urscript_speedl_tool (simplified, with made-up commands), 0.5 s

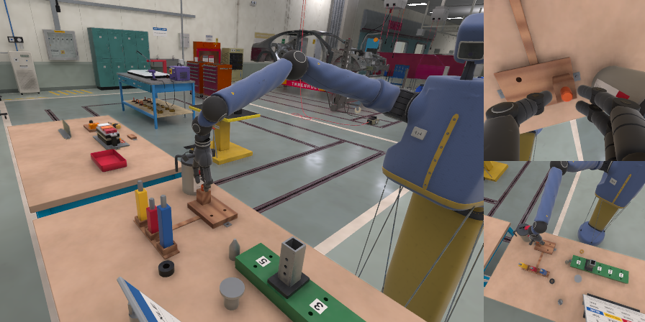R -136 536 1024, -1 99 15, -44 -14 89, 42, tips 0 -33 176, 15 32 178, -15 32 178. Base. Camera 657, 2 39 92, 100 -5 0

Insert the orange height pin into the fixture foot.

speedl(in_tool([-0.001, 0.000, 0.019, 0.00, 0.00, 0.00]), a=5)
rq_move(213)
set_thumb([0.000, 0.013, 0.000])
set_index([0.000, -0.014, 0.000])
set_middle([0.000, -0.014, 0.000])
set_base([0.000, 0.000, 0.000])
